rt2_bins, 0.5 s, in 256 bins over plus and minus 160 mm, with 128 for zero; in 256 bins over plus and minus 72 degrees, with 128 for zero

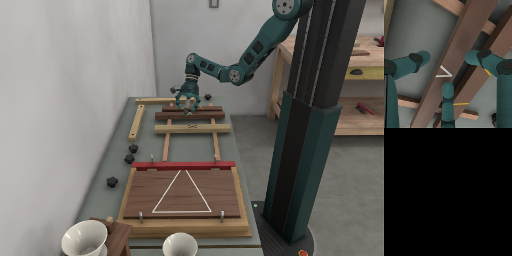R 285 -400 65, 11 -16 -98, -52 -85 8, 57, tips 0 -37 153, 31 18 152, -32 18 153. Base. Camera 867 758 739, -40 -76 -52, -88 47 -1

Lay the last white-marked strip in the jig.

0 127 128 128 129 128 128 157 128 128 128 128 128 128 128 128 128 128 128 128
